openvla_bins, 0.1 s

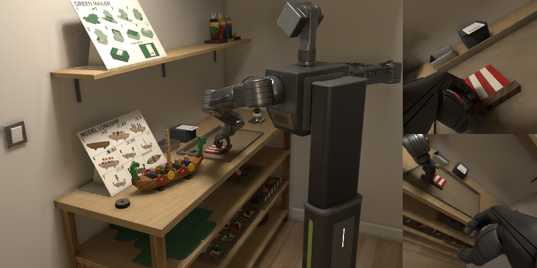R 498 -143 1967, 4 95 30, -72 -18 67, 25, tips 12 21 105, 19 58 106, 5 58 106, -8 34 55, -18 33 50. L 117 68 2052, 16 85 51, 88 11 -46, 28, tips 13 -19 105, 20 -60 105, 5 -60 105, -8 -34 55, -18 -33 51. Base. Camera 1574, -4 -95 -30

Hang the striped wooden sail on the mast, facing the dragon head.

128 128 128 128 128 128 78 128 128 128 128 128 128 128 128 128 128 128 128 128 128 128 128 129 129 128 128 128 88 128 128 128 128 128 128 128 128 128 128 128 128 128 128 128 128 128 128
